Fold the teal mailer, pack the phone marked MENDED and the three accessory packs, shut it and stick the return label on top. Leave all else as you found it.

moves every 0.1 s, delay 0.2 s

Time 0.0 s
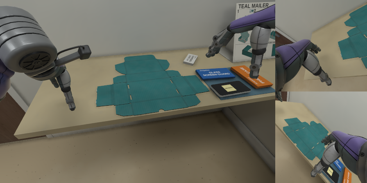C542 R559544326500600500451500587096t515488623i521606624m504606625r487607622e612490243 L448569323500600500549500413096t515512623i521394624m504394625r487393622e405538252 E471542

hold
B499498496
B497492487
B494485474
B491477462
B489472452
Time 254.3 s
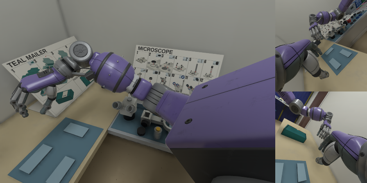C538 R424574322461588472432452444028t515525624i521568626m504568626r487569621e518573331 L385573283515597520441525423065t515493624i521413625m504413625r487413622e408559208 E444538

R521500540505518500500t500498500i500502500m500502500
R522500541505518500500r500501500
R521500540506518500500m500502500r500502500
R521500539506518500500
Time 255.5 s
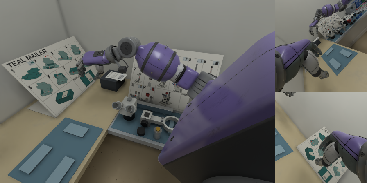C538 R450574374459587526409458498038t515520624i521573626m504574626r487574622e554564333 L385573283515597520441525423065t515493624i521413625m504413625r487413622e408559208 E444538

R521510543505517500500t500498500r500501500
R520514541505516500500t500499500r500501500
R517515538505514500500t500499500i500501500m500501500r500501500
R517517536505514500500t500499500r500501500
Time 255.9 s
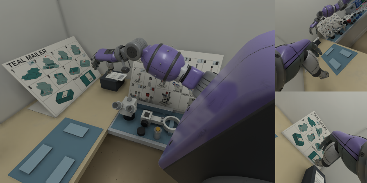C538 R460578394468585542412457520042t515518624i521575626m504575626r487576622e558564332 L385573283515597520441525423065t515493624i521413625m504413625r487413622e408559208 E444538

R516516535504513500500i500501500m500502500r500501500
R516518535504513500500t500499500r500501500
R516518536504513500500t500499500i500501500r500501500
R515517534504512500500t500499500r500501500
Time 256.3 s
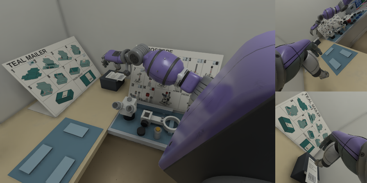C538 R466584407476582551417455532044t515518624i521576626m504576626r487577622e557567331 L385573283515597520441525423065t515493624i521413625m504413625r487413622e408559208 E444538

R513514529503511500500t500499500
R508510519502507500500
R503504507
hold
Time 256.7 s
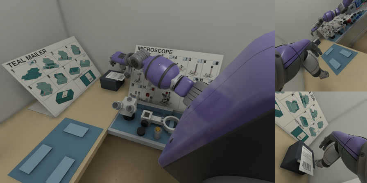C538 R473590421484580558423454543045t515517624i521577626m504577626r487577622e551571331 L385573283515597520441525423065t515493624i521413625m504413625r487413622e408559208 E444538

hold
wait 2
R499500499
hold
hold
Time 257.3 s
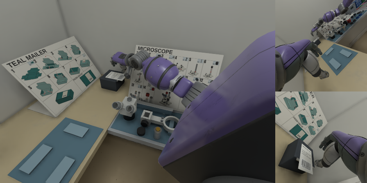C538 R473591421485580558423453544045t515517624i521577626m504577626r487578622e550572330 L385573283515597520441525423065t515493624i521413625m504413625r487413622e408559208 E444538

hold
R502509500499502497500t500497500i500503500m500503500r500503500
R503518500498504494500t500498500i500502500m500502500r500502500
R503524499497505493500t500495500i500505500m500505500r500505500
R503522500498504495500
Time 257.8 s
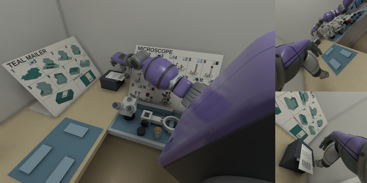C538 R473592421487580558423455544047t515516624i521577626m504578626r487578622e550572330 L385573283515597520441525423065t515493624i521413625m504413625r487413622e408559208 E444538

R503521500499502497500
R502517500
R501516499
R500516500500500501500t500501500i500498500m500498500r500498500
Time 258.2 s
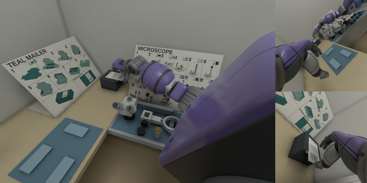C538 R475601421495582556422462550056t515512624i521582626m504582626r487583622e547576329 L385573283515597520441525423065t515493624i521413625m504413625r487413622e408559208 E444538

R497512501501499503500
R495508503501498504500t500504500m500497500r500497500
R493503504501497505500m500499500r500497500
R494501505501497505500t501508499i500496499m500498499
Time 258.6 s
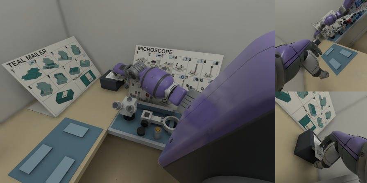C538 R474608421493582557423460549054t515512624i521581626m504581626r487581622e546578328 L385573283515597520441525423065t515493624i521413625m504413625r487413622e408559208 E444538

R497500504501498504500t500501500i500498500
Ri500499500m500499500
hold
hold
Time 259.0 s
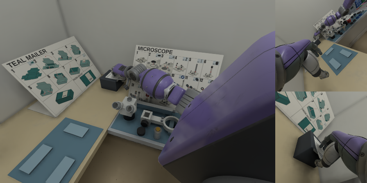C538 R472608423487581557423455546045t515518624i521578625m504579625r487579622e546577329 L385573283515597520441525423065t515493624i521413625m504413625r487413622e408559208 E444538

R500499500t500501500i500499500r500497500
R501498499t500506500i500496500m500498500r500495500
R501497499t500502500i500497500r500498500
R501497499500500501500t500504500i500495500m500495500r500495500
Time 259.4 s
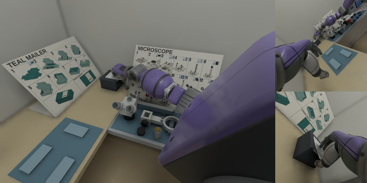C538 R472608423486581558424454546047t515516624i521578626m504579625r487577622e546577329 L385573283515597520441525423065t515493624i521413625m504413625r487413622e408559208 E444538

R501498499t500504500i500495500m500495500
R502498499501500501500i500494500m500495500r500495500
R502498499t500504500i500495500m500495500r500496500
R501499498t500504500i500494500m500495500r500495500
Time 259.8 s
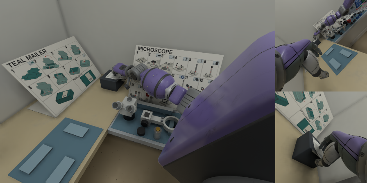C538 R473607423485580558424454546038t515521624i521573626m504574625r487572622e547577328 L385573283515597520441525423065t515493624i521413625m504413625r487413622e408559208 E444538

R501498499500500501500t500504500m500495500r500496500
R501498499t500504500i500495500m500495500r500495500
R502498499t500504500m500495500r500496500
R502499499501500501500t500505500i500495500m500495500r500495500
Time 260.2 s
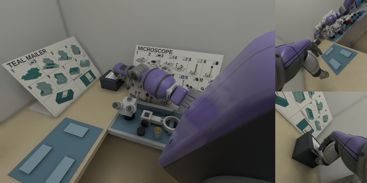C538 R473606422485580558424453545026t515525624i521566626m504568625r487567622e548577328 L385573283515597520441525423065t515493624i521413625m504413625r487413622e408559208 E444538

R502499499t500505500m500495500r500496500
R501499499t500505500i500495500m500495500r500495500
R501499499t500505500m500495500
R501499499500500501500t500505500i500495500m500494500r500495500
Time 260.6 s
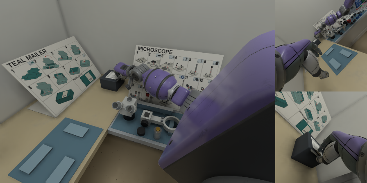C538 R474605422484579559425451545015t515531624i521560626m504562626r487561622e549577327 L385573283515597520441525423065t515493624i521413625m504413625r487413622e408559208 E444538

R502499499t500505500i500494500m500494500r500495500
R502499499t500505500i500494500m500494500r500495500
R501499499t500505500r500495500
Rt500502499i500496498m500499499r500495500
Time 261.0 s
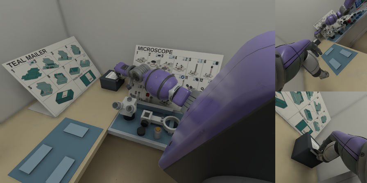C538 R474605421483579559426450545003t515537625i521555626m504555626r487556622e550577327 L385573283515597520441525423065t515493624i521413625m504413625r487413622e408559208 E444538

Rt500506497i499493497m500498498r500494500
Rt501510496i499491496m500497497
Rt501511496i499490496m500496498r501497499
Ri499491497r501497499
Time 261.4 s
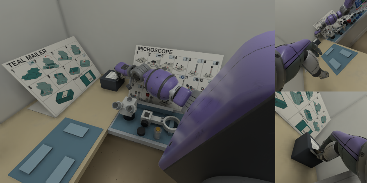C538 R475605421483579559426450545000t515539624i521554626m504553626r487549622e550577327 L385573283515597520441525423065t515493624i521413625m504413625r487413622e408559208 E444538

R500500500500500500500m501498499
hold
R500499500
R498494500
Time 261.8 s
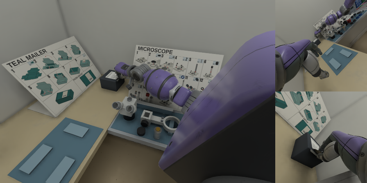C538 R474605421483579559426450544000t516539624i521553626m504551625r487548622e550577327 L385573283515597520441525423065t515493624i521413625m504413625r487413622e408559208 E444538

R495488501500500501500t500510497i500493497m500499500
R493484502501500501500t500511496i500493497r500497498
R493485503501500501500i500495498
R493484503501500502500t501505498i500497499
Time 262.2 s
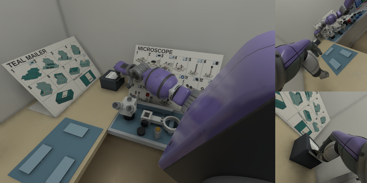C538 R473601421482578560426449544000t515540624i521550625m505551624r488548622e549577328 L385573283515597520441525423065t515493624i521413625m504413625r487413622e408559208 E444538

R493482503
R492479503501500502500m500499499r500501500
R493477502502500503500t501503499
R496473501502500504500i499497499
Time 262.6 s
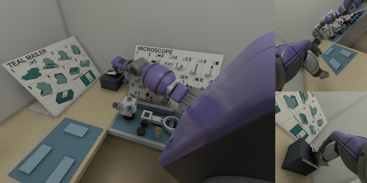C538 R470594423481577561427448544000t515541623i521551625m504551625r487546621e547575329 L385573283515597520441525423065t515493624i521413625m504413625r487413622e408559208 E444538

R500469500503500505500t501504499
R502466500503500505500t501506498
R503469499503500505500
R502480499i500496498
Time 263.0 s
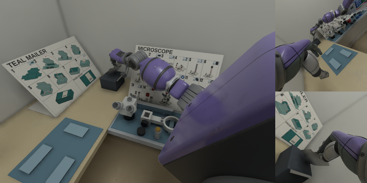C538 R469584423477574563430443542000t515540624i521551625m504551624r487547621e547574330 L385573283515597520441525423065t515493624i521413625m504413625r487413622e408559208 E444538

hold
hold
hold
E508502
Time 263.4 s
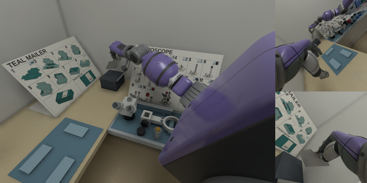C538 R469576423474572565432439540000t515541623i521551625m504551624r487547621e549572331 L385573283515597520441525423065t515493624i521413625m504413625r487413622e408559208 E444538

E530507
E563516
E597525
E625533
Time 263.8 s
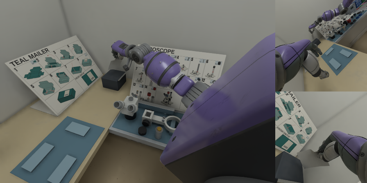C538 R475576424476572565433439542000t515541623i521551625m504551624r487547621e552572329 L387573286516597520439525425065t515493624i521413625m504413625r487413622e407559211 E446538

E638536
E635535
E617530
E587522
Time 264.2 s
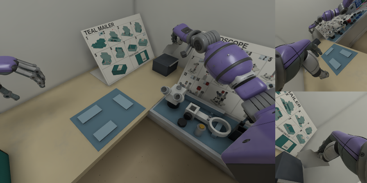C545 R562573416507572570458439567000t515541623i521551625m504551624r487547621e591570297 L423570331523597511412525459065t515493624i521413625m504413625r487413622e409556254 E471545

hold
hold
hold
hold
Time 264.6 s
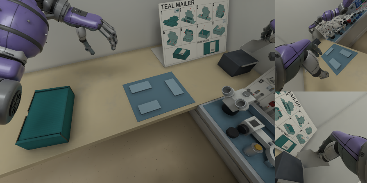C551 R633571375534572561489439578000t515541623i521551625m504551624r487547621e610567255 L471568354525597500403525499065t515493624i521413625m504413625r487413622e427554290 E496551

hold
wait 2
Rt501505499i500497499m500498499 B500501500
B499503501
B497507502
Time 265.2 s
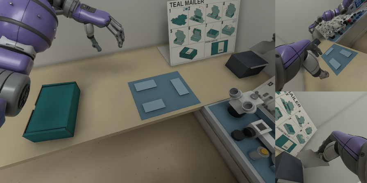C551 R637571372536572560492439578000t515541623i521551625m504551624r487547621e611567253 L474568355525597500403525501065t515493624i521413625m504413625r487413622e428554292 E497552

R499499500 B496512503
B495516504
B493520505
B492524506
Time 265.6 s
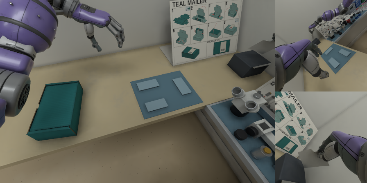C551 R637571372536572560492439578000t515541624i521552625m504551624r487547621e612567253 L474568355525597500403525501065t515493624i521413625m504413625r487413622e429554293 E497552

B491528506
B490531507
B489533508
B488536509
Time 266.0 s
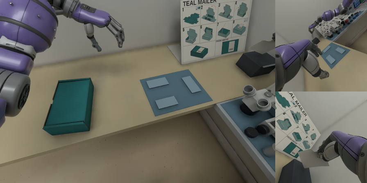C552 R637571372536572560492439578000t515541624i521552625m504551624r487547621e611567253 L474568355525597500403525501065t515493624i521413625m504413625r487413622e428554292 E497552

B487538509
B486539510
B486539510
B487539510
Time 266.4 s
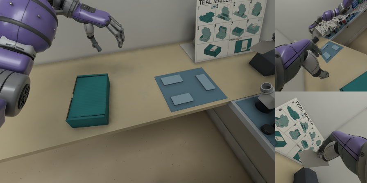C552 R637571372536572560492439578000t515541624i521552625m504551624r487547621e613567253 L474568355525597500403525501065t515493624i521413625m504413625r487413622e430554293 E497552

B487540509
B487540509
B487539509
B487537509
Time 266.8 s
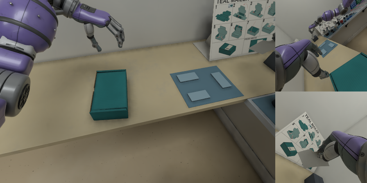C552 R637571372536572560492439578000t515541624i521552625m504551624r487547621e613567253 L474568355525597500403525501065t515493624i521413625m504413625r487413622e431554293 E497552

B488535509
B489532508
Rt502504499i499496499m500497499 B490529507
B491527506
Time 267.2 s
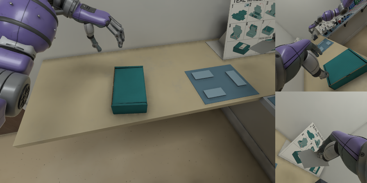C551 R637571372536571560492439578000t515541624i521552625m504551624r487547621e611567253 L475568355525597500403525501065t515493624i521413625m504413625r487413622e428554292 E497552

B492524506
B494520505
B495515504
B497510503
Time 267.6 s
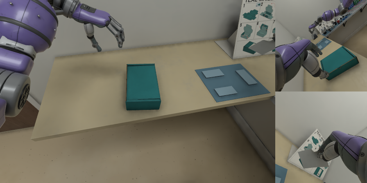C551 R637571372536571560492439578000t516540624i521552626m504550624r487547621e612567253 L475568355525597500403525501065t515493624i521413625m504413625r487413622e430554293 E497552

B498506502
hold
hold
hold
